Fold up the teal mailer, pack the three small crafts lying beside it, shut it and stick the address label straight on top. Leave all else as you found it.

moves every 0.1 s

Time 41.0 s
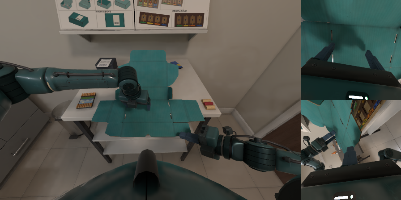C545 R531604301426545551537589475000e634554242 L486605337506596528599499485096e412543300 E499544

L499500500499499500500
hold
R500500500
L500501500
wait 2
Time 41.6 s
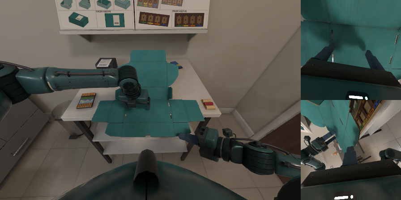C545 R530604301426544552536590475000e634555241 L486605337505596527599499486096e412543300 E499544

L500501501
hold
hold
R493504492501494502500
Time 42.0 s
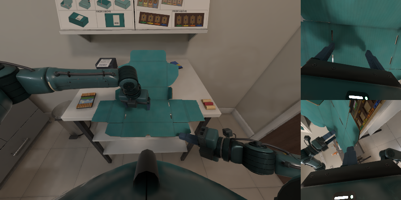C545 R530604300426543551536590476000e634555241 L486606338505596527599499486096e412543300 E499544

R485509486503490504500 L500500499500499500500
R485515490503499504500 L499503500498495501500
R488518496501510502500 L498506502496491501500
R490519499501514501500 L498507503496489501500
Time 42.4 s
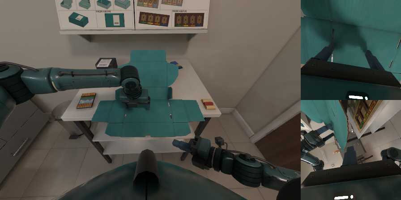C545 R524611297424539552532592478000e631567238 L485607338502597525600499493096e413544301 E499544

R488516511501511501500e481543489 L498510502497491501500
R484513525 L498514501497494501500
R488499527 L499512501498497500500
R497482519499499499500
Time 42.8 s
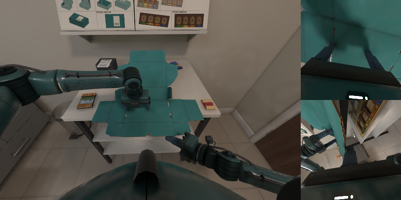C545 R519614306429537560528593476000e624582241 L484610339500598521600500503096e415546302 E499544

R502473512498496496500
R501472509496491494500e510468530
R500473509494489493500e507468529
R499476512494489492500 L499510498499501500500
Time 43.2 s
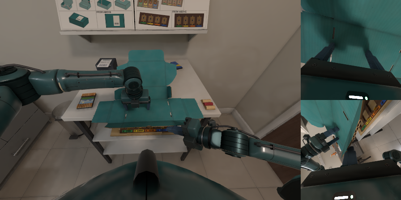C545 R519603310427548548540588474000e628570252 L485610339499598521600500504096e415545302 E499544

R499478515496489493500
R499481520498492496500
R499485524
R499493525
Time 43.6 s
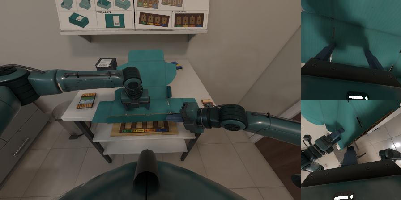C545 R519597317426554540547584475000e627562263 L485610339500598522600499504096e415545302 E499544

R500498525
R500502521
R500505517
R501507512
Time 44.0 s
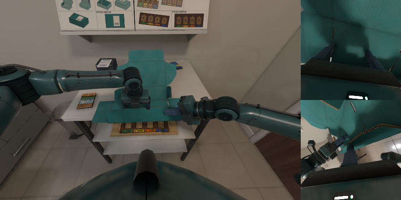C545 R518596326425553540547585475000e625564267 L485610339499598522600500504096e415545302 E499544

R502506508
R501505505
hold
hold
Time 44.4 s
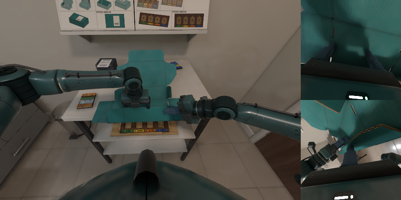C545 R518597328425552540546585476000e624564268 L485610339499598522600500504096e415545302 E499544

hold
hold
R504499493499499499500
R508496484499498499500
R516502475
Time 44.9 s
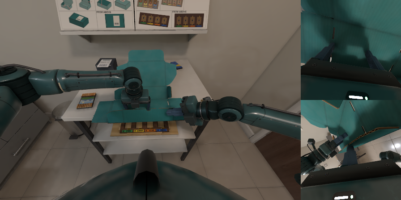C545 R520595323424553539547585476000e626562265 L485610339499598522600500504096e415545302 E499544

R524510471499499500500
R523512479499494499500
R517510492499488498500
R515508500499486498500
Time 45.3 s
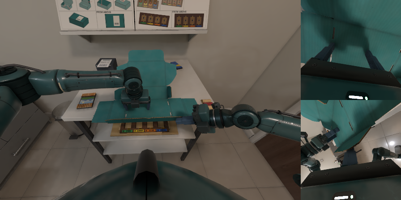C545 R529600316422555530552584482000e631556255 L485610339499598522600500504096e415545302 E499544

R515507500499486499500
R516508499499483499500
R524511499499476497500e496511505
R528511502499472497500
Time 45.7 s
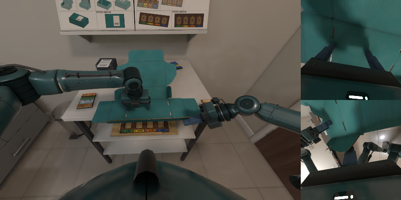C545 R539604316419558505558581497000e631557255 L485610339499598522600500504096e415546302 E499544

R519502510499482498500
R506493521500493499500
R495490529
R488489532
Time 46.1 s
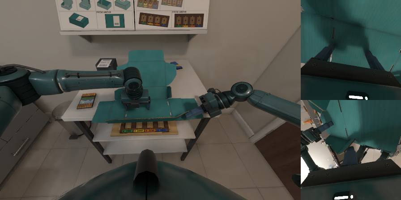C545 R541601323419559495558581504000e627562264 L485610339499598522600500504096e415546302 E499544

R479490528
R471490521
R465493510
R462496500
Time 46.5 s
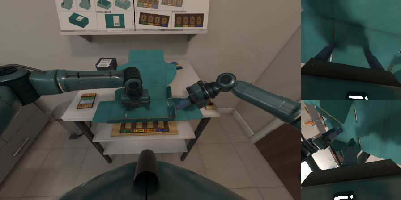C545 R527597332419559495559581504000e619565275 L485610339499598522600500504096e415545302 E499544

R465501490e492502511
R470505484
R478508482
R486509484
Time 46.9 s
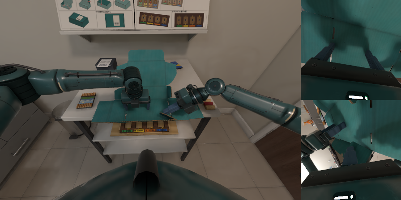C545 R516598326419559495559581504000e616566278 L485609339499598522600500504096e415545302 E499544

R493507488
R496505492
hold
hold
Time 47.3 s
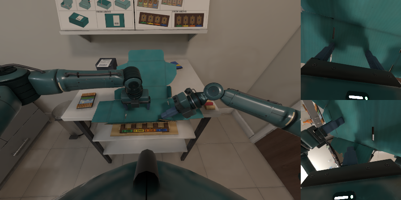C545 R514600322419559495559581504000e617567277 L485609339499598522600500504096e415545302 E499544

R500501501
hold
hold
R500502501
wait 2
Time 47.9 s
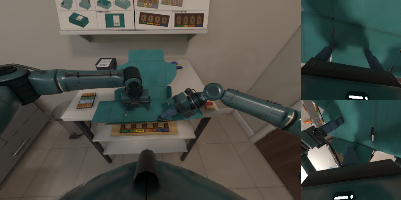C545 R514600322419559495558581504000e617567277 L485609339499598522600500504096e415545302 E499544

R501500504
R509495516
R520489528
R535490526
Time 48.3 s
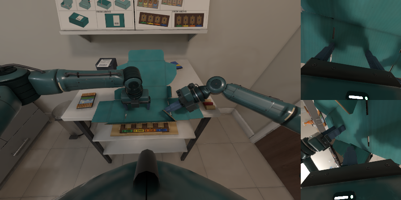C545 R518598328419559495559581503000e616567278 L485609339499598522600500504096e415545302 E499544

R545493518501498498540
R538489514503488488540
R524482513506477478540e482476532
R513480512508472474540e472471541
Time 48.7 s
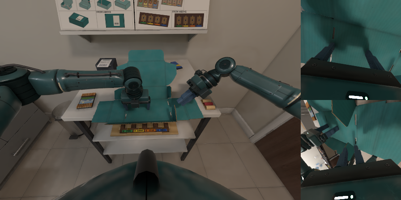C545 R535591336436575483571566524025e615560282 L485610339499598522600500504096e415546302 E499544

R508481511509470473540e467471540
R501482509511468478540e466476534
R495482509513466484540e468479527
R490484508514464487540e470479522
